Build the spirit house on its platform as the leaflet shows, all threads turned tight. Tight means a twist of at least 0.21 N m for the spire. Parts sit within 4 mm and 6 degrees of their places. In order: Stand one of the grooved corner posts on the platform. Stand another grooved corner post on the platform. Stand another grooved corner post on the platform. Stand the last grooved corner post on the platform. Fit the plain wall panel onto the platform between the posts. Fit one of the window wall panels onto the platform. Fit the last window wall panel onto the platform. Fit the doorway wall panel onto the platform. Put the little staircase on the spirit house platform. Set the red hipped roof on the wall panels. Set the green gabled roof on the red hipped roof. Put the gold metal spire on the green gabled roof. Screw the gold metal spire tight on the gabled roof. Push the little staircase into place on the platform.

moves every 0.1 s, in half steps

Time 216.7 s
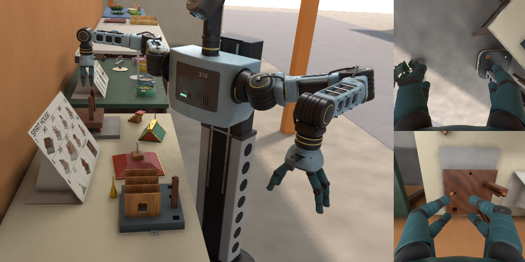C524 R382633679500600498520498402032t518476631i519524631m481524631r481476631e458584676 L572624443500600500425500566112t519566631i519434631m481434631r481566631e620570502

R537470357504500499500e524498504
R541478339e512498503
R543482329e496498499 Le500502500
R544486327e484500498
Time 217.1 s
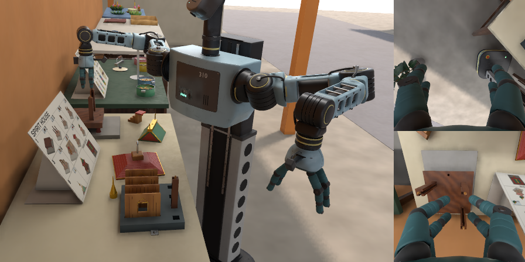C524 R388629656499600501519501402032t518476631i519524631m481524631r481476631e461584676 L572624443500600500425500566112t519566631i519434631m481434631r481566631e620569502

R544492327498502500500e468502494
R546494326e449498488
R546498326e432498482
R548502326e419500476
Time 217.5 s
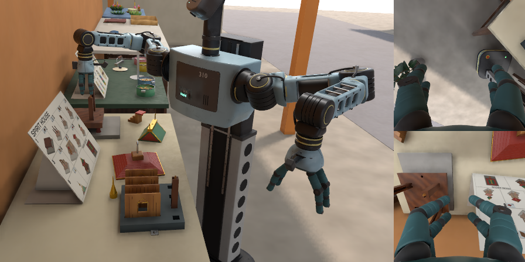C524 R394627629499600501519502402032t518476631i519524631m481524631r481476631e454583675 L572624443500600500425500566112t519566631i519434631m481434631r481566631e620570502

R550504327e402502464
R554506328e390502451
R555506330e380506436
R559510331496502499500
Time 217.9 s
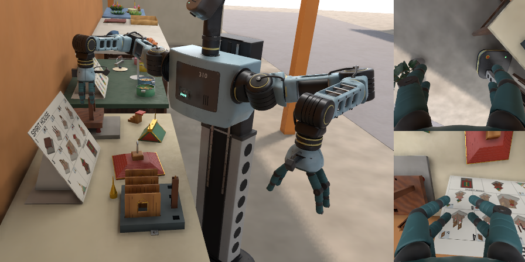C524 R402628602499600501518501402032t518476631i519524631m481524631r481476631e437583668 L572624443500600500425500566112t519566631i519434631m481434631r481566631e620570502

R563512332
R569514334
R575516335
R580516338
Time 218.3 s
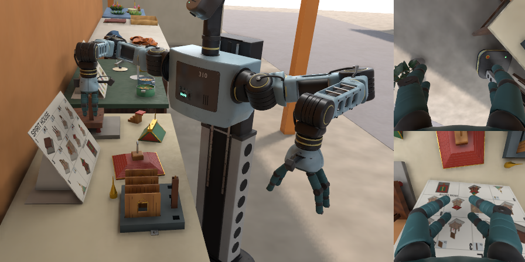C524 R412630575499600501517501402032t518476631i519524631m481524631r481476631e417586650 L572624443500600500425500566112t519566631i519434631m481434631r481566631e620570502

R586518342
R590520347498502500500
R600522351e452522316
R607524355e473518314
